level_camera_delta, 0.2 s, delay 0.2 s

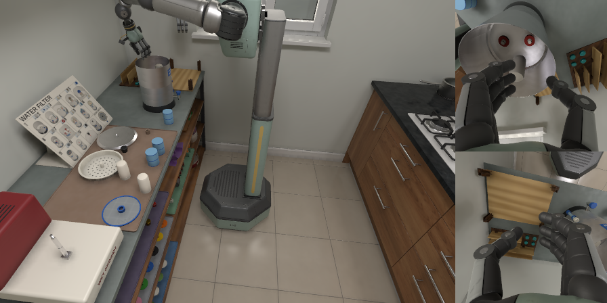R -272 502 1758, 0 100 1, 17 1 -99, 25, tips 0 -23 145, 23 21 147, 0 21 146, -23 20 146. L -469 557 1463, 16 97 20, -80 0 61, 49, tips 0 34 145, 23 -33 147, 0 -33 147, -23 -33 146. Base. Camera 1723, 2 66 75, 100 -3 0

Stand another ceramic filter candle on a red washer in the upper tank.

R500500500500500500499t500500500i500500500m500500500r500500500 L503497450500491500507t500505500i500496500m500496500r500496500 B500500500
